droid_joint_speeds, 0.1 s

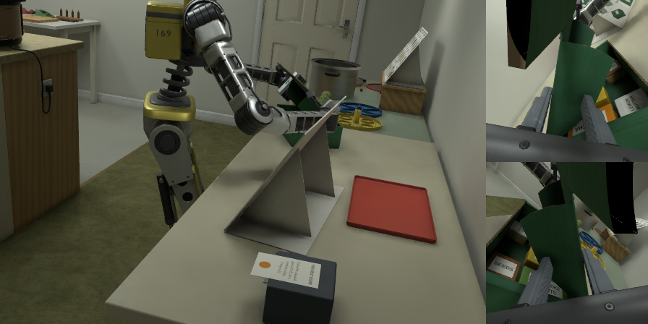R joints 29 34 -45 83 130 -50 -143, 473 -40 129, 16 98 -11, 63 -2 78, 41. L joints 18 41 -20 77 129 -72 -146, 466 194 130, 21 -97 -10, -62 -5 -78, 40. Torso joints 452. Base. Camera -36 -1641 542, 15 92 -36, 99 -12 10

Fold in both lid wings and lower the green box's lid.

[0.15, 0.05, -0.14, -0.04, -0.22, -0.16, -0.14, 0.63, 0.18, 0.01, -0.12, -0.12, -0.18, -0.21, -0.26, 0.61, 0.002, 0.000, 0.000, 0.00]
